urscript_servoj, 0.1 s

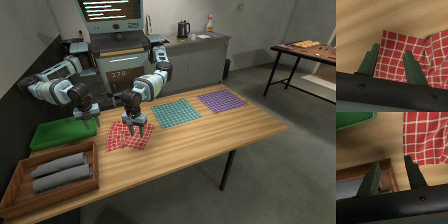R joints 105 49 -80 106 -93 96 -124, 484 -247 134, -5 0 -100, 0 100 0, 42. L joints 108 -5 -85 48 -99 87 17, 604 -40 108, 4 -3 -100, -57 -82 1, 42. Torso joints 425. Base. Camera 1233 -75 681, -77 26 -59, 34 94 -4
servoj([1.8345, 0.8552, -1.4006, 1.8430, -1.6266, 1.6672, -2.1605]) # right
rq_move(157) # right
servoj([1.8859, -0.0883, -1.4832, 0.8307, -1.7311, 1.5138, 0.3027]) # left
rq_move(157) # left
set_torso([0.425])
set_base([0.000, 0.000, 0.0000])

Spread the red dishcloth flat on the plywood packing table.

servoj([1.8347, 0.8559, -1.4003, 1.8449, -1.6264, 1.6675, -2.1591]) # right
servoj([1.8860, -0.0863, -1.4832, 0.8351, -1.7311, 1.5143, 0.3052]) # left
set_base([0.000, 0.000, -0.0001])
